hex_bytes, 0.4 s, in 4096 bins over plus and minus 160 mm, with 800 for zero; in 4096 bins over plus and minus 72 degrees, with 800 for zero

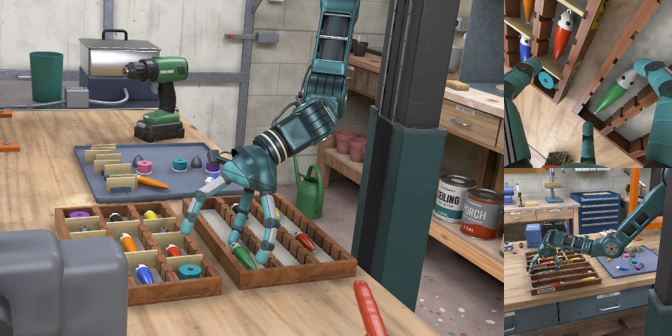R -4 441 991, -27 91 -30, 89 35 28, 129, tips 0 -73 152, 63 36 153, -63 36 152. Base. Camera 490, 2 30 95, 100 -8 0

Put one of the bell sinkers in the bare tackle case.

7AC8018108057FB80220C800800800800800800800800800800800800
